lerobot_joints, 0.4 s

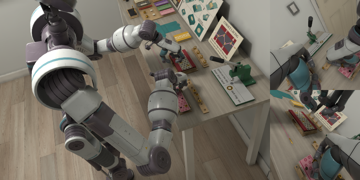R joints 39 29 -62 114 16 -71 39, 531 59 34, 2 0 -100, 87 50 2, 0, tips 24 42 133, 28 72 135, 9 54 84. L joints 20 34 -19 129 30 -85 17, 541 167 156, 1 -1 -100, -94 35 -1, 11, tips 25 -36 133, 26 -80 135, 8 -54 93. Torso joints 557. Base. Camera 189 -1028 1293, 6 69 -72, 95 -26 -17
{"right_j1.pos": 39.0, "right_j2.pos": 28.5, "right_j3.pos": -61.9, "right_j4.pos": 114.1, "right_j5.pos": 16.2, "right_j6.pos": -70.6, "right_j7.pos": 38.8, "right_grip.pos": 0, "right_thumb_x.pos": 24.3, "right_thumb_y.pos": 42.3, "right_thumb_z.pos": 132.9, "right_index_x.pos": 27.6, "right_index_y.pos": 71.6, "right_index_z.pos": 135.1, "right_middle_x.pos": 8.7, "right_middle_y.pos": 54.5, "right_middle_z.pos": 84.3, "left_j1.pos": 20.3, "left_j2.pos": 33.7, "left_j3.pos": -19.3, "left_j4.pos": 128.5, "left_j5.pos": 29.9, "left_j6.pos": -84.6, "left_j7.pos": 17.4, "left_grip.pos": 9, "left_thumb_x.pos": 24.6, "left_thumb_y.pos": -36.0, "left_thumb_z.pos": 133.0, "left_index_x.pos": 26.4, "left_index_y.pos": -80.3, "left_index_z.pos": 134.8, "left_middle_x.pos": 8.2, "left_middle_y.pos": -54.2, "left_middle_z.pos": 93.1, "t1.pos": 556.7, "forward.pos": 0.0, "left.pos": 0.0, "turn_left.pos": 0.0}

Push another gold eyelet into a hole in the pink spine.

{"right_j1.pos": 38.8, "right_j2.pos": 28.6, "right_j3.pos": -62.0, "right_j4.pos": 114.1, "right_j5.pos": 16.1, "right_j6.pos": -70.4, "right_j7.pos": 38.8, "right_grip.pos": 0, "right_thumb_x.pos": 24.1, "right_thumb_y.pos": 45.0, "right_thumb_z.pos": 132.0, "right_index_x.pos": 28.0, "right_index_y.pos": 68.9, "right_index_z.pos": 133.9, "right_middle_x.pos": 8.7, "right_middle_y.pos": 54.5, "right_middle_z.pos": 84.2, "left_j1.pos": 20.3, "left_j2.pos": 33.7, "left_j3.pos": -19.4, "left_j4.pos": 128.5, "left_j5.pos": 29.8, "left_j6.pos": -84.6, "left_j7.pos": 17.4, "left_grip.pos": 9, "left_thumb_x.pos": 24.5, "left_thumb_y.pos": -36.0, "left_thumb_z.pos": 132.3, "left_index_x.pos": 26.4, "left_index_y.pos": -80.4, "left_index_z.pos": 134.8, "left_middle_x.pos": 8.2, "left_middle_y.pos": -54.2, "left_middle_z.pos": 93.2, "t1.pos": 556.7, "forward.pos": -0.2, "left.pos": 0.0, "turn_left.pos": 0.0}
